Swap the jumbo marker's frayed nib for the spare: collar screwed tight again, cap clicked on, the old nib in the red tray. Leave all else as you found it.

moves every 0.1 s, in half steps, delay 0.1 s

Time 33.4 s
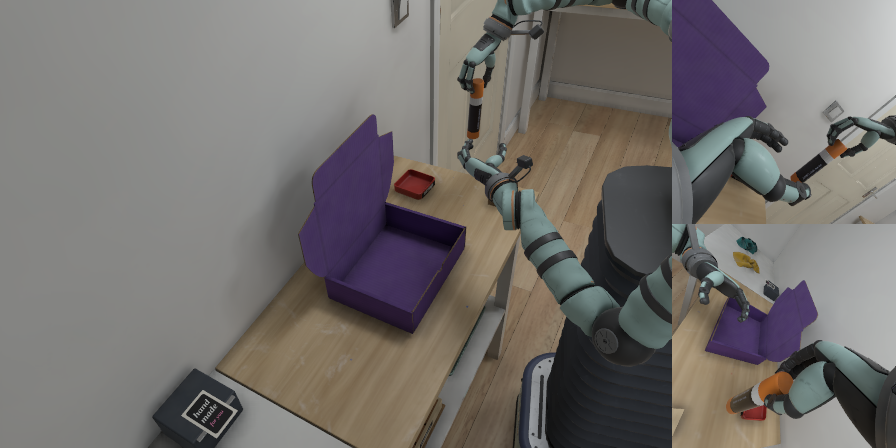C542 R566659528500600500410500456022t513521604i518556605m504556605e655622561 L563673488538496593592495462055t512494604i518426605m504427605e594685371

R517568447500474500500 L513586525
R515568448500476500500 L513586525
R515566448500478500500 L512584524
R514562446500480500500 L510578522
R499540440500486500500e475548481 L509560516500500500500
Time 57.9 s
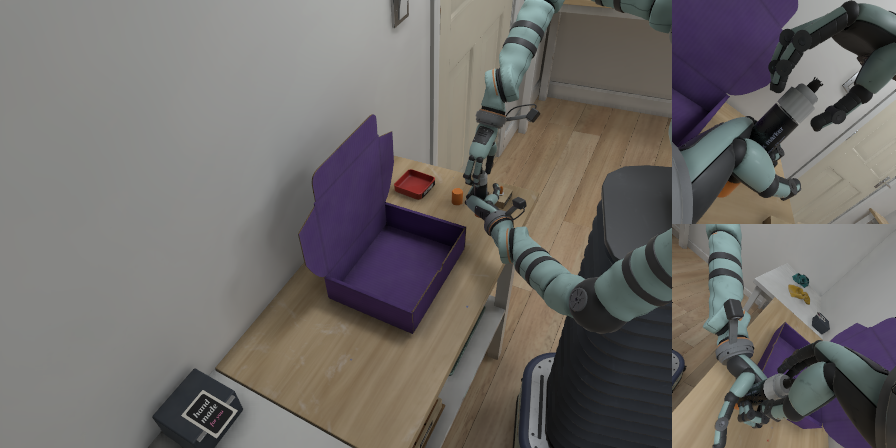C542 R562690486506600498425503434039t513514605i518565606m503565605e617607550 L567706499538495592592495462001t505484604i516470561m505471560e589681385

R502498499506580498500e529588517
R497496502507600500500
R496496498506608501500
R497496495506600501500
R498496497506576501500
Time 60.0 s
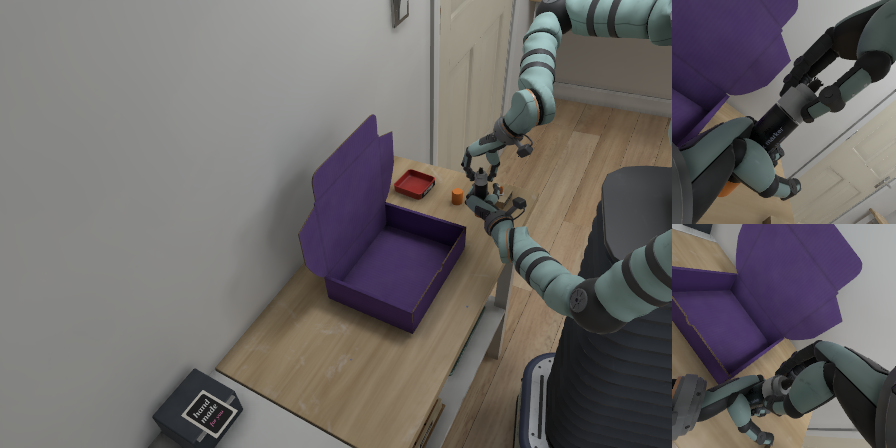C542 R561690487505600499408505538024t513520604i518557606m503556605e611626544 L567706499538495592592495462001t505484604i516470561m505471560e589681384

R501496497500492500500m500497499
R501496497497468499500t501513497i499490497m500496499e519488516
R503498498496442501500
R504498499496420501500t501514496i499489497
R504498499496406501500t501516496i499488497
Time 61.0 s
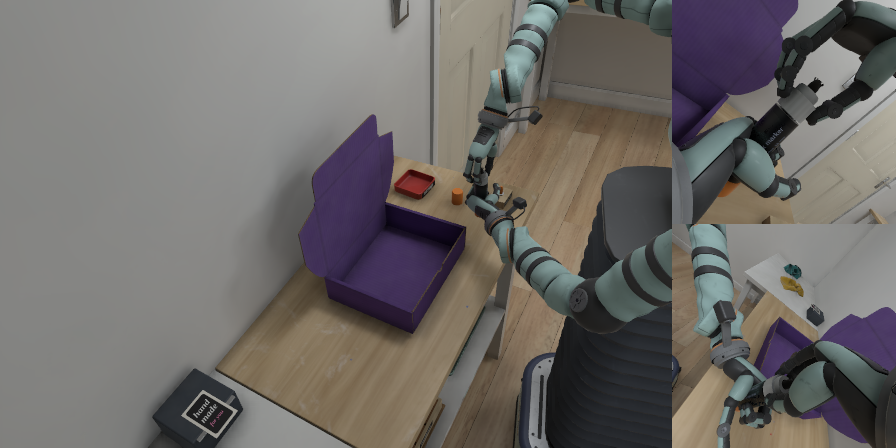C542 R562690487506600499430504429021t513522604i518556606m503556605e619611551 L567706499538495592592495462001t505484604i516470561m505471560e589681384

R500496500497418502500
R504496499494404502500
R504498499491398501500
R503498498494398502500
R502496496497398502500
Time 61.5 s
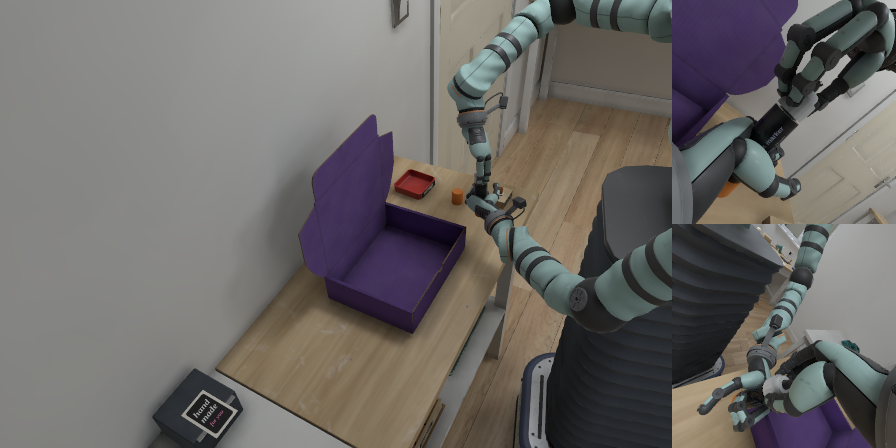C542 R562690487506600498507497400021t513522604i518556606m503556605e615621548 L567706499538495592592495462001t505484604i516470561m505471560e589681385

R501496497497398502500
R501496497496398501500e436502435
R502496499497398502500
R502496499498398504500
R502496499498398504500
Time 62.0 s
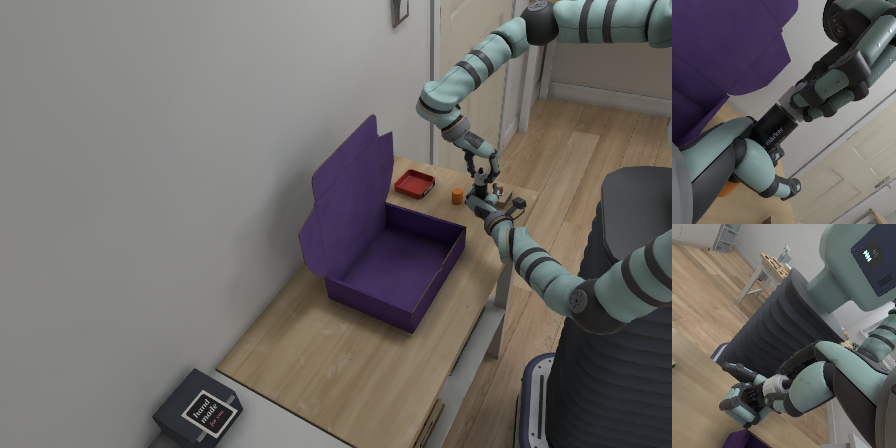C542 R562690487505600497586494449021t513522605i518556606m503556605e599625532 L567706499538495592592495462001t505484604i516470561m505471560e589681384

R500498500497400502500
R500498500499398503500e470484453
R500496500498398504500
R500496500497398502500
R502498499498400504500e491492487
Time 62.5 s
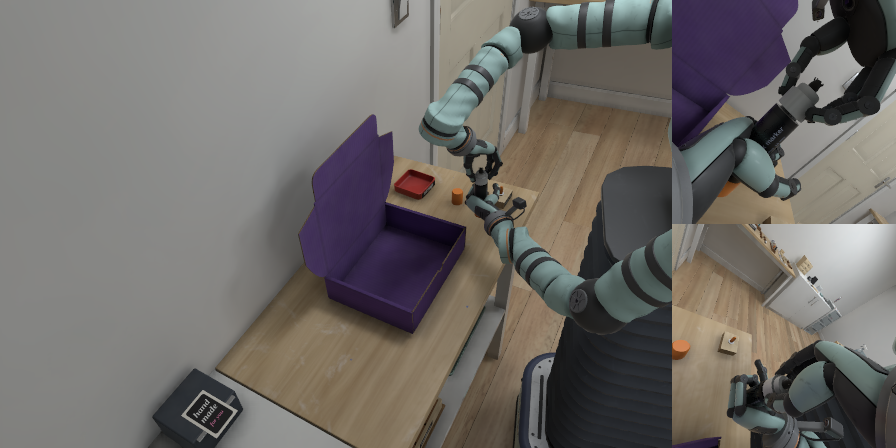C542 R561690487506600497591496542021t513522605i518556606m503555605e590623520 L567706499538495592592495462001t505484604i516470561m505471560e589681384

R500496500496400505500e497486499
R500496500495400503500e505498511
R502496499497410502500t499516495
R503498498498448501500
R502498499500484500500
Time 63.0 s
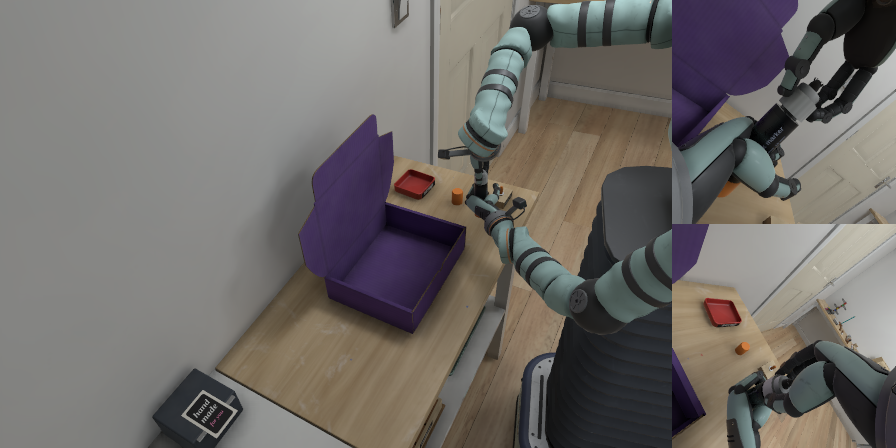C542 R561690487506600498524500597022t513521604i518556606m503555605e591623522 L567706499538495592592495462001t505484604i516470561m505471560e589681384

hold
hold
Rt500512497i500491498m501497499
Rt500503500i500498500m500499500
Rt500499500i500501500m500501500
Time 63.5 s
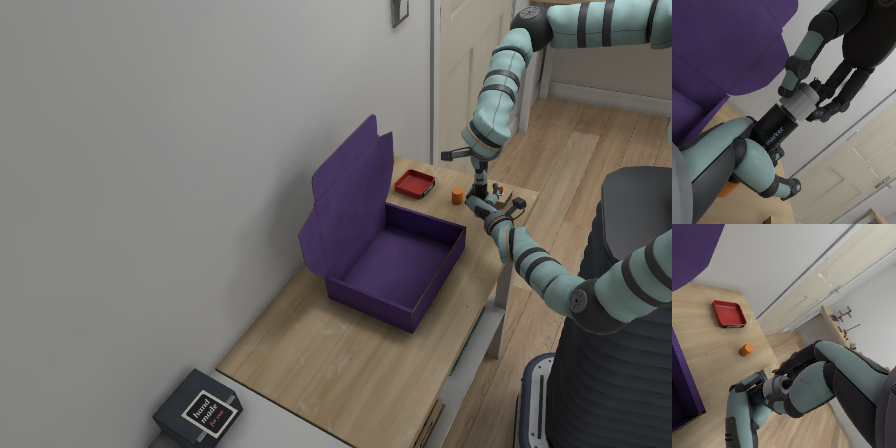C542 R561690487506600498522500598022t512521604i518556606m503556605e592623522 L567706499538495592592495462001t505484604i516470561m505471560e589681384

R502496499500504500500t500499500i500501500m500501500
R502496499500522500500t500499500i500502500m500502500
R503498498503546501500t500498500i500502500m500503500
R502498499504576499500t500494500i499507500m500506500
R503496501506596498500t500494499i500507499m500507500
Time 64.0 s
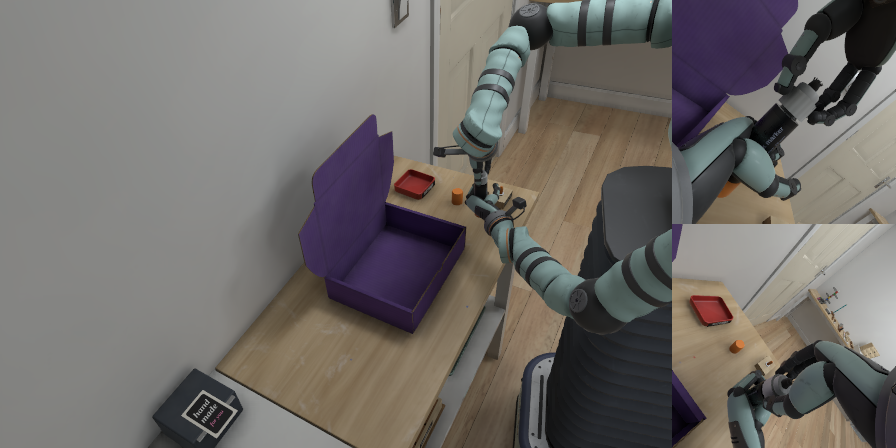C542 R562690487506600498546499589028t513518605i518559606m503559605e590621520 L567706499538495592592495462001t505484604i516470561m505471560e589681384

R504496499506604498500t500496499
R504496499506606498500t500499500
R503496501504604499500
R503496501504604499500
R504496499505604497500m501500500
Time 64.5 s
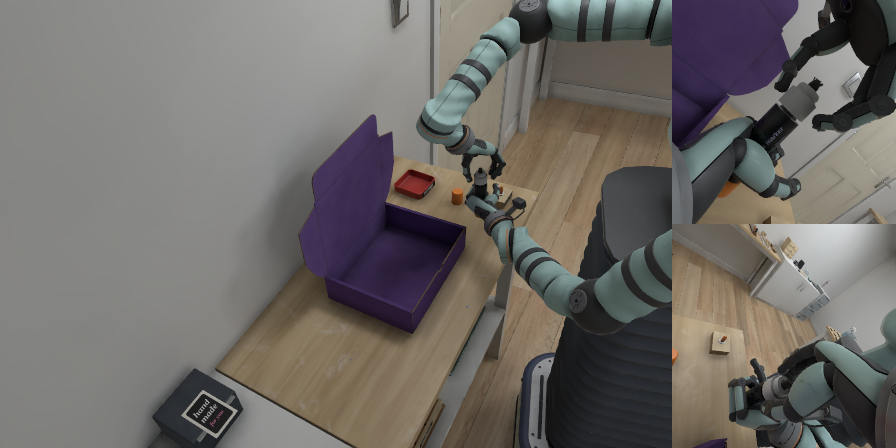C542 R562690487505600499600495508039t512513604i518565605m503565605e589617520 L567706499538495592592495462001t505484604i516470561m505471560e589681384

R503498498503604498500e535518554
R503498498504604499500e552534568
R504498499506604498500
R504498499506604498500
R503496498504604499500
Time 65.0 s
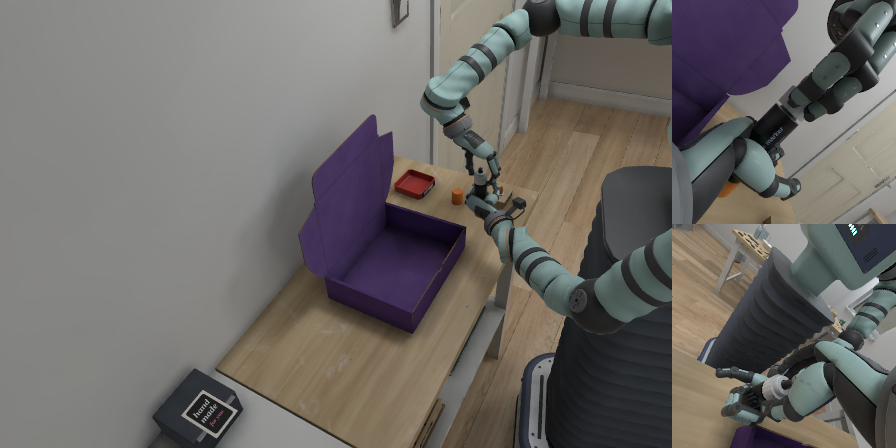C542 R562690487506600499558496419039t512513605i518565605m504565605e600621535 L567706499538495592592495462001t505484604i516470561m505471560e589681384

R503496498504604499500
R502498496506604501500e556470546
R502500496507604500500
R502498496507602500500
R504496495504582502500e498420497
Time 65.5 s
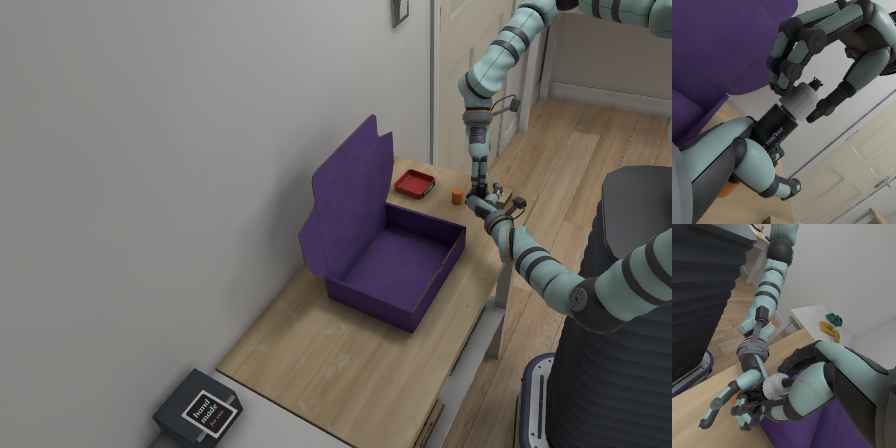C542 R562691487506600500453503412039t512513605i518565605m504565605e616610549 L567706499538495592592495462001t505484604i516470561m505471560e589681384

R504494492501562502500e492446491
R504496492501554497500e514510510
R503496493502558499500e530558523
R502496499504578499500e529582517
R498498501507600500500
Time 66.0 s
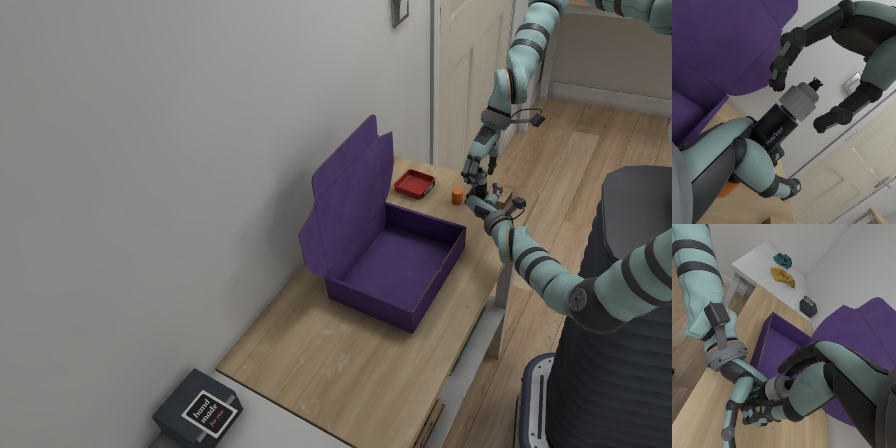C542 R562690486507600499414505449039t512513605i518565605m504565605e618609551 L567706499538495592592495462001t505484604i516470561m505471560e589681385

R496494501507608500500
R497496495506602501500
R498498494506578501500
R501498497506550501500
R502496499503524501500
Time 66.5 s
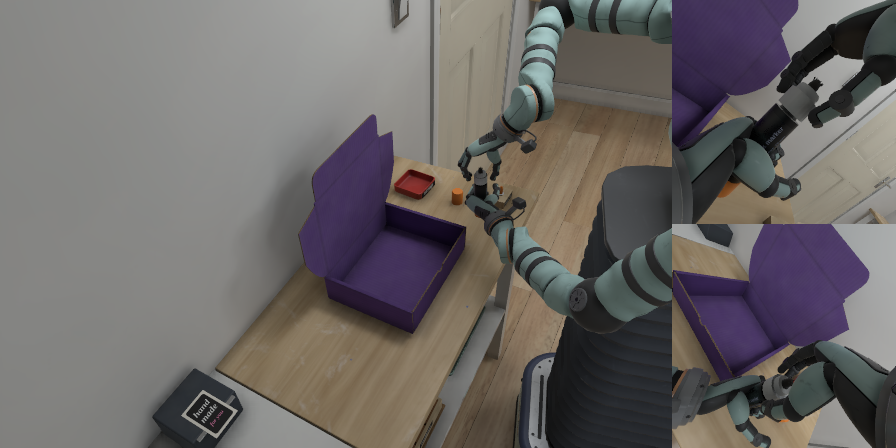C542 R561690487505600498405506532039t512513605i518565605m504565605e613624546 L567706499538495592592495462001t505484604i516470561m505471560e589681385

R503496498502508499500
hold
R502498499
Re494488499
Re484464494
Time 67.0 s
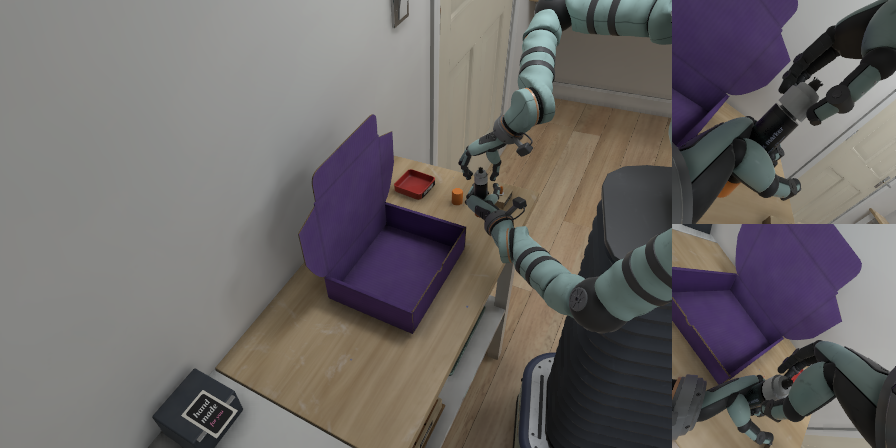C542 R561690487505600498408506538039t512513605i518565605m504565605e610624544 L567706499538495592592495462001t505484604i516470561m505471560e589681385

Re476446487
R502496496e473438482
Re471436476
Re476446475
R500496500
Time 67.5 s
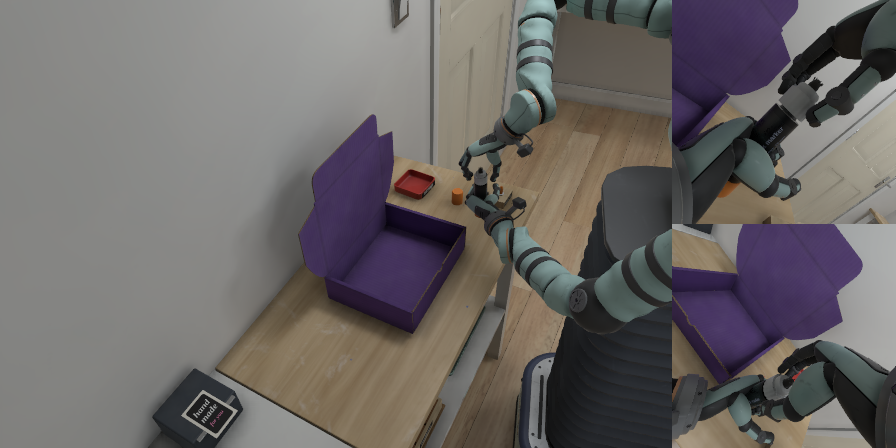C542 R562690486505600498408505538039t512513605i518565605m504565605e604610540 L567706499538495592592495462001t505484604i516470561m505471560e589681384

hold
hold
hold
Rt500505500i500495500m500495500
hold
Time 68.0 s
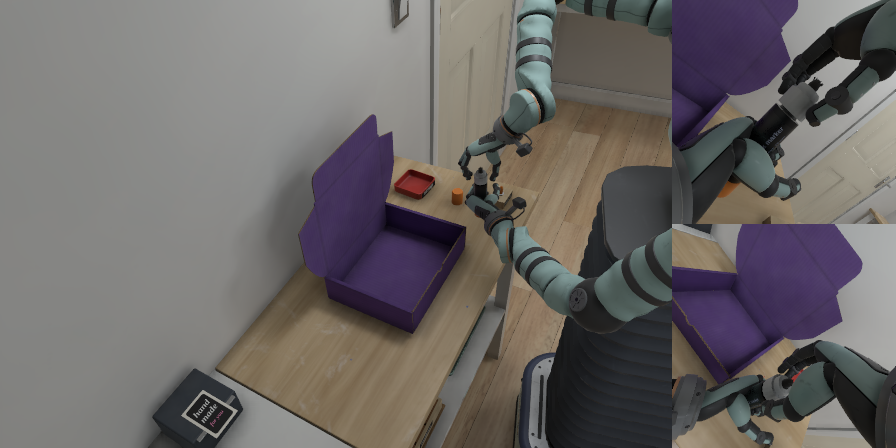C542 R561690487506600498408506538037t512514605i518564605m504564605e603607539 L567706499538495592592495462001t505484604i516470561m505471560e589681385

Rt500505500m500495500
Rt500505500i500496500m500495500
Rt500504500i500496500m500495500
Rt500504500i500496500m500495500
Rt500499500i500496500m499500500
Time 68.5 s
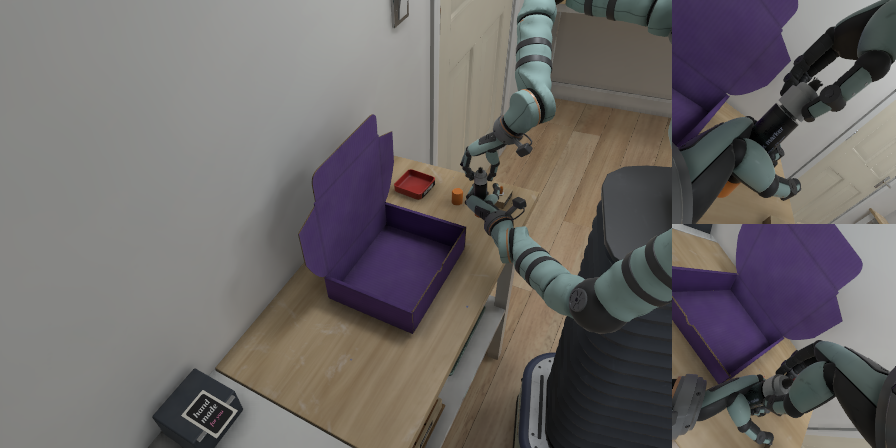C542 R561690487506600498408506538025t513520605i518558605m504557605e603607539 L567706499538495592592495462001t505484604i516470561m505471560e589681385

Rt500503499i499500500m500499499
Rt501510498i500497499m500497499
Rt501516496i500493498m500495499
R503496498498488501500t501517495i500490497m500494498
R501496497497462499500t501514496i499492498e523490523
R502496499496436501500t500510497i499493498
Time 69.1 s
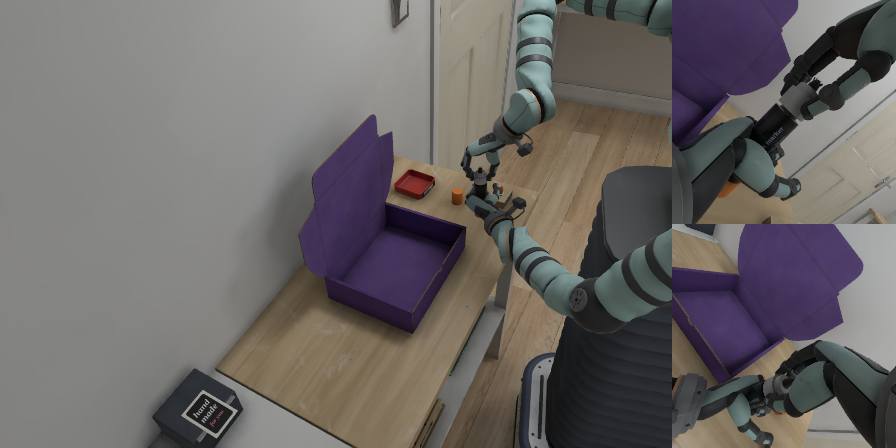C542 R561690487505600498406506535022t513522604i518557605m503557605e604607540 L567706499538495592592495462001t505484604i516470561m505471560e589681385

R503496498494414502500t500512497i500492498
R503496498494402502500t500514496i500491498e537468525
R503496498493398500500t500516495m501494498
R504496495491396501500
R501496494491398504500
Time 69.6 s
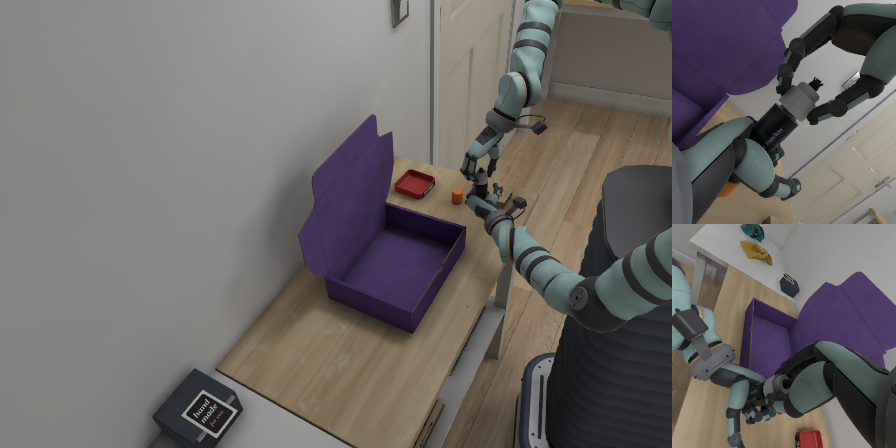C542 R562690487507600499410506456022t513522604i518556605m503556605e612599545 L568706499538495592592495462001t505484604i516470561m505471560e589681385

R494492499492400506500t501516496i499491497e419416379
R497490499495398503500e443476418
R504494499497396499500e464520462
R507496503496398501500e474544487
R507498503494398502500e478558496
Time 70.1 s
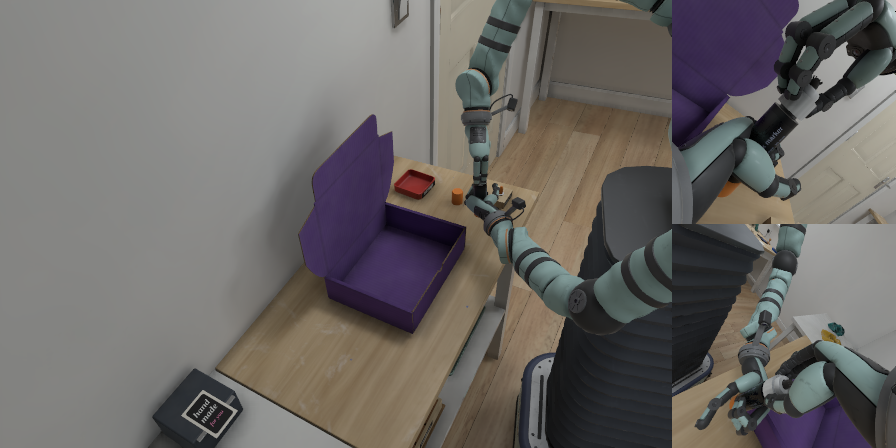C542 R561689486505600497488498401022t513521604i517556605m504556605e597586525 L567705498538495592592495462001t505484604i516470561m505471560e589681384

R503496501494398502500e475562493
R500496500496398501500e474556477
R501496497497398502500
R499496496495398503500
R501496494494398502500e471518440
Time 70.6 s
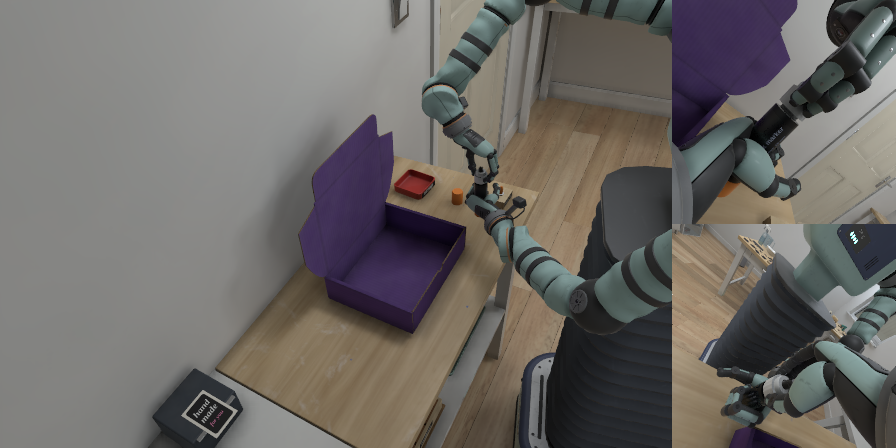C542 R562690488506600498576494435022t513522604i517556605m504556605e590599520 L567706499538496592592495462001t505484604i516470561m505471560e589682384

R502488496496418501500
R501470497498460501500
R499454498501492502500t501514496i500493498
R491440497500508500500t501511497i500495499m500495499
R470448489502528499500
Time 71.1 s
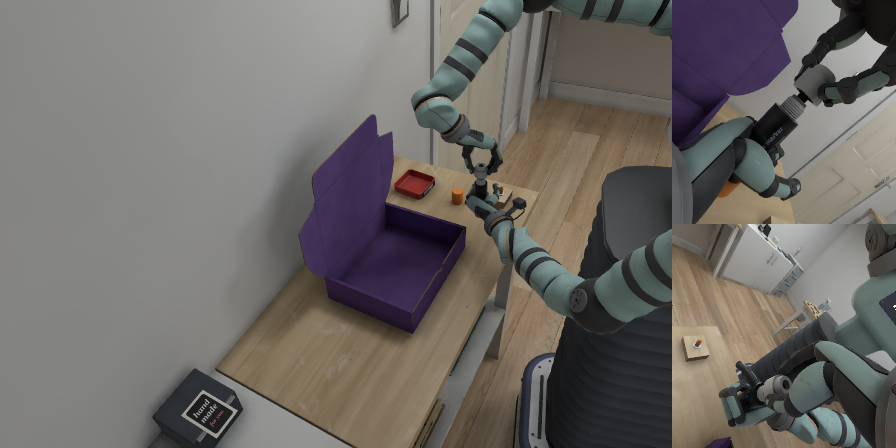C542 R561684487506600498599494487022t512522604i517556605m504556605e586596510 L567706498538495592592495462001t505484604i516470561m505471560e589681385

R442482477504558499500
R429514474506580501500t501513497i500493498m500494498
R433532491506590501500t501515496i500492498
R448546516505592504500t501516495i500491497m500493497
R467558537505592504500
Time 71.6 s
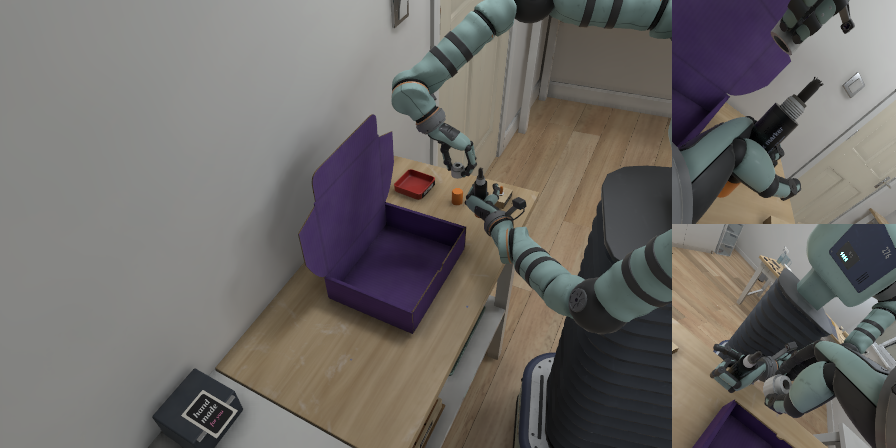C542 R546681483506600499576495435022t512522604i518556605m504557606e585603510 L567706498538495592592495462001t505484604i516470561m505471560e589681385

R484566550503592505500t501516496i499491498
R497572558503590505500
R502576559502584503500e539530563
R507580556502580503500
R512584552502578503500
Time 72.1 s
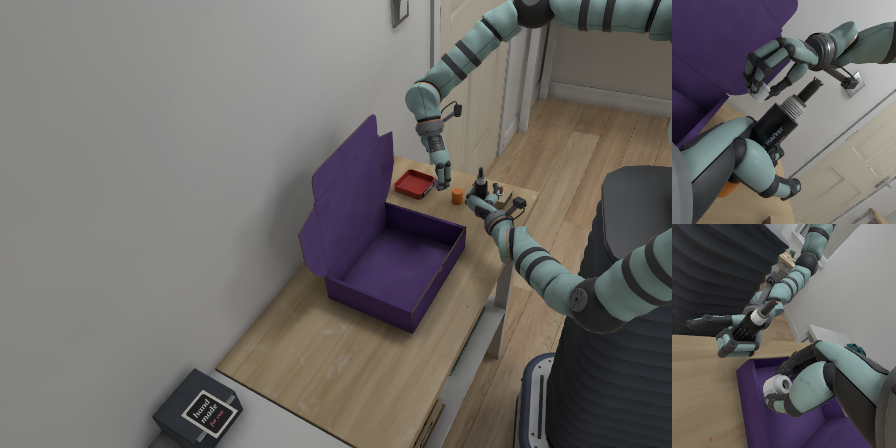C542 R541703499502600499494500400022t512522604i518556605m503556605e596615530 L567706499538496592592495462001t505484604i516470561m505471560e589681384

R513586547502576503500
R513586540502570503500
R512582531502560503500
R509572520502542503500
R506556508501520502500
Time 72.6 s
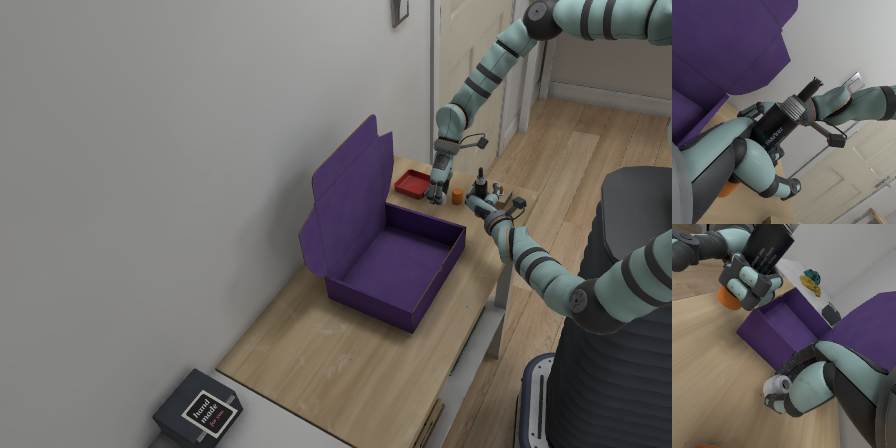C542 R543724509501600500439500421022t512522604i518556605m503556605e603626537 L567706499538496592592495462001t505484604i516470561m505471560e589681384

R504542499
R503532498
R503522498t500511497i500494498m500495498
R502510499
R502500499
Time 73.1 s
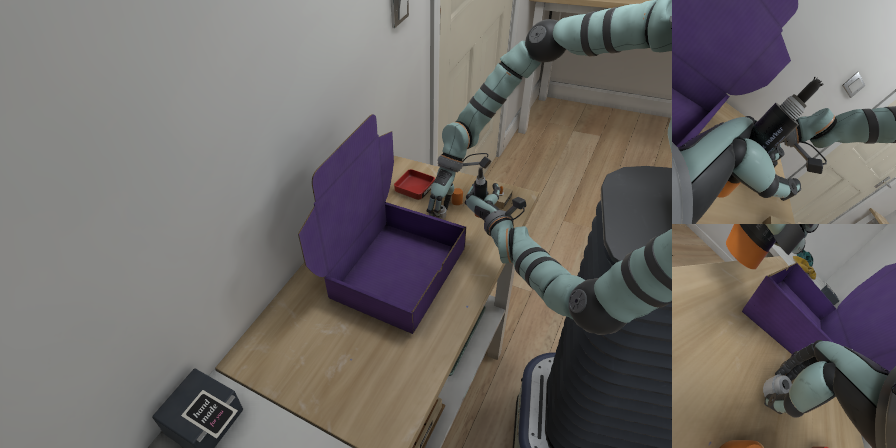C542 R544736511500600500433500426022t512522604i518556605m503556605e605637535 L567706499538495592592495462001t505484604i516470561m505471560e589681384

hold
hold
R501496497t500507499i500497500m500497500
Rt500501500i500499500m500499500
Rt500499500i500501500m500501500
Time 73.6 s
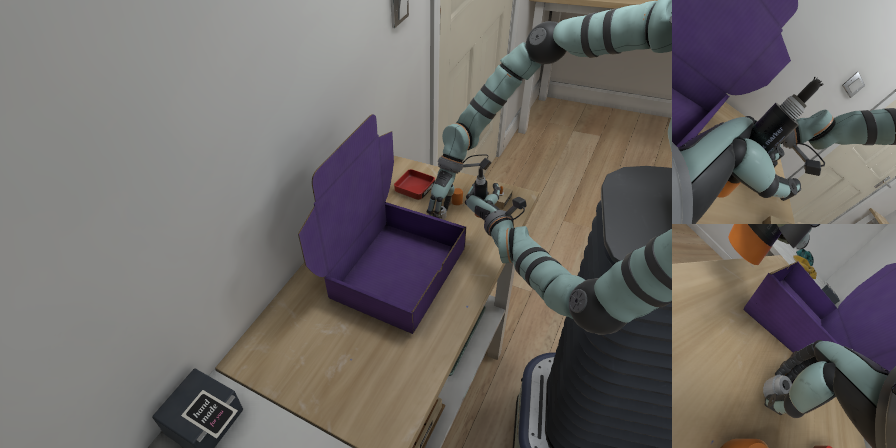C542 R544737511500600500433500426023t512521604i518556605m503556605e605638534 L567706499538495592592495462001t505484604i516470561m505471560e589681384

Rt500499500i500502500m500502500
Rt500498500i500502500m500502500
Rt500498500i500503500m500503500
Rt500495500i500505500m500505500
R502492499t501496500m500505500
R502472499i500503500
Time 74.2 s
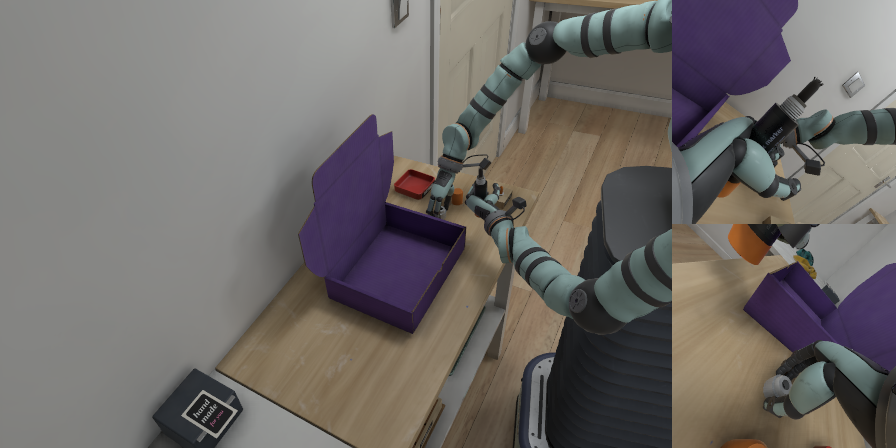C542 R544737511500600500433500426031t512517605i518561605m503561605e605638534 L567706499538495592592495462001t505484604i516470561m505471560e589681384

R502450496
R504436495
R503424493
R504412485501500497500
R508404477
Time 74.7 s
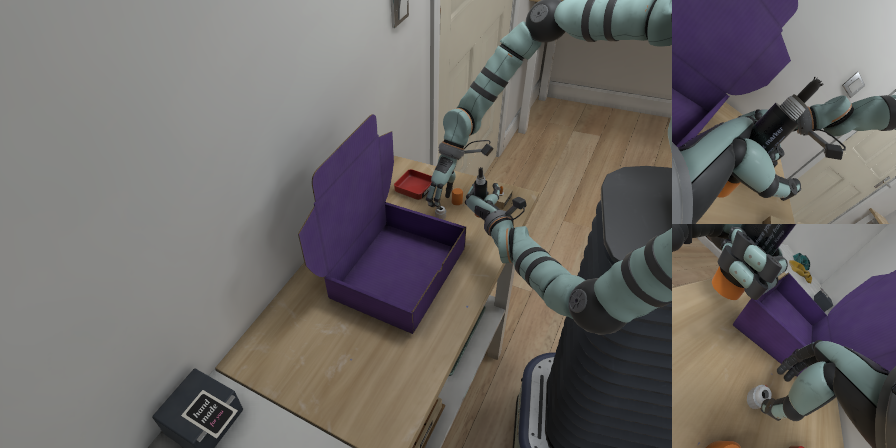C542 R544723510499600500432500426037t513515605i518563605m503564605e605624539 L567706499538495592592495462001t505484604i516470561m505471560e589681384

R511402473
R513402469498500497500
R517402464498500494500
R520404462
R525410456499498496500
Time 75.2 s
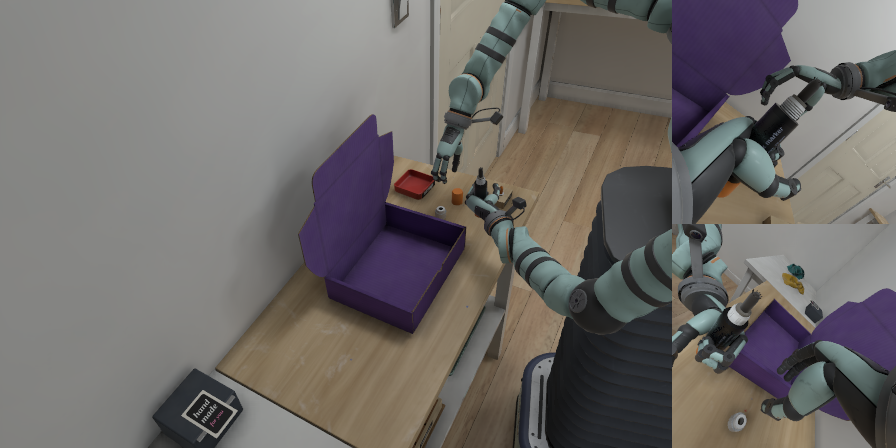C542 R547697503502600500432501427037t513515605i518563605m503564605e605598539 L567706499538495592592495462001t505484604i516470561m505471560e589681384

R533416450498498494500
R547430445
R555450442499500496500
R545492456499500496500
R531532474
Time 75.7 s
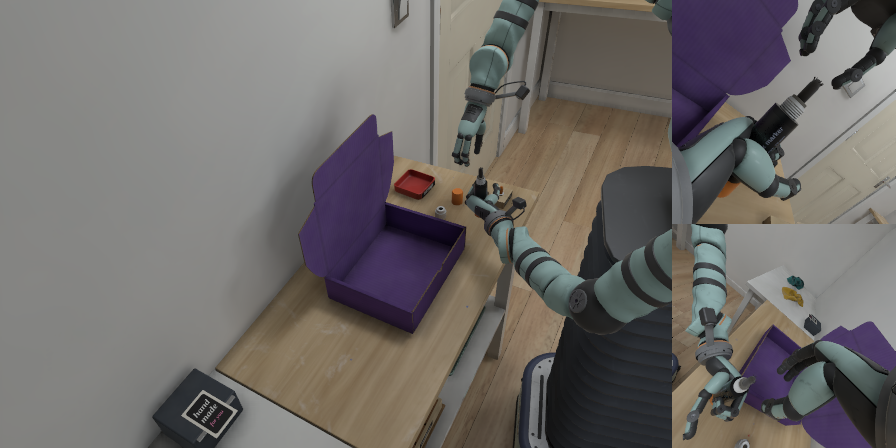C542 R558678489505600499432503426037t513515605i518563605m503564605e609577533 L567706499538495592592495462001t505484604i516470561m505471560e589681384

R516544489
R507538495499500498500
R503520498
hold
hold
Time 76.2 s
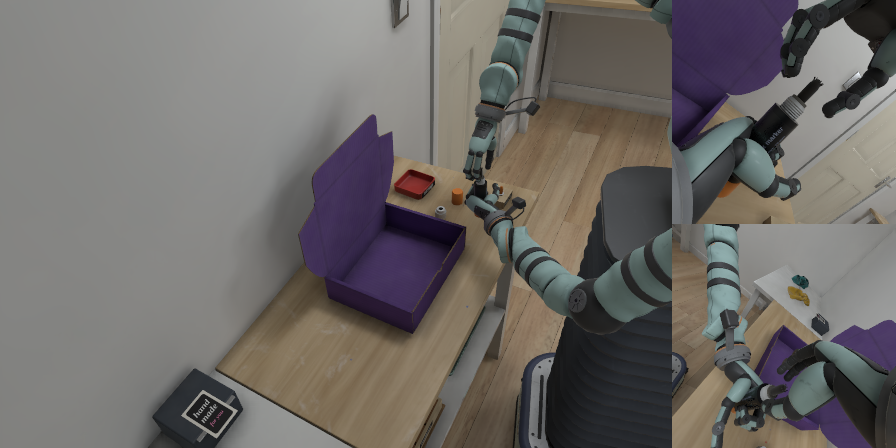C542 R562687486507600499433504426037t513515605i518563605m503564605e606584534 L567706499538496592592495462001t505484604i516470561m505471560e589681384

hold
hold
R498498501t500507500i500495500m500494500
hold
R500496500t500506500i500495500m500494500
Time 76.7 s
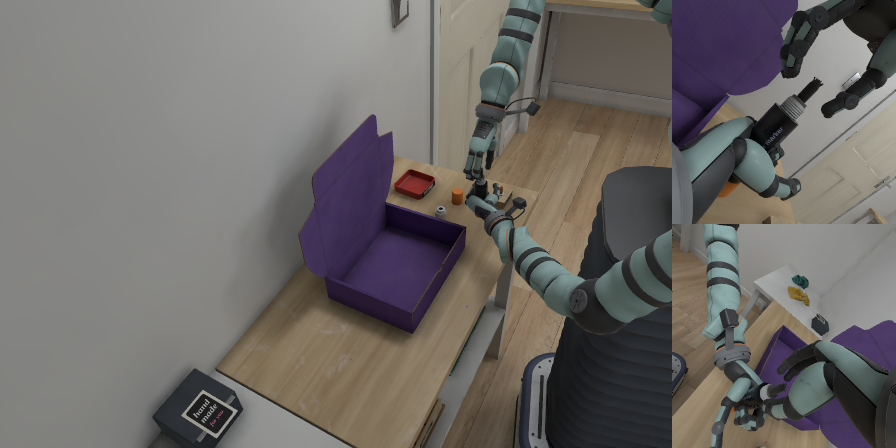C542 R562687486507600499433503426034t513516605i518562605m503563606e606584535 L567706499538495592592495462001t505484604i516470561m505471560e589681384

Rt500505500i500495500m500494500
Rt500505500i500495500m500494500
Rt500505500i500495500m500494500
Rt500505500i500495500m500494500
Rt500505500i500495500m500494500
